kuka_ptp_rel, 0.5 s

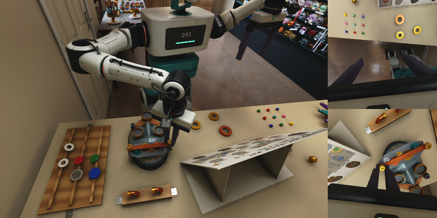R joints 100 42 -98 91 97 -89 97, 504 -221 118, -1 0 -100, -75 -66 0, 17. L joints 153 53 -119 115 -48 97 -124, 330 241 314, 0 0 -100, 0 -100 0, 128. Torso joints 380. Base. Camera 791 -383 610, -65 29 -70, 38 93 4

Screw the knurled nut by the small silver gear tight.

R: PTP_REL {A1 0.84, A2 0.07, A3 -1.31, A4 0.47, A5 0.33, A6 0.88, A7 54.37}
R: GRIP(32.7)
L: PTP_REL {A1 -0.04, A2 0.04, A3 -0.03, A4 0.12, A5 -0.06, A6 -0.09, A7 0.04}
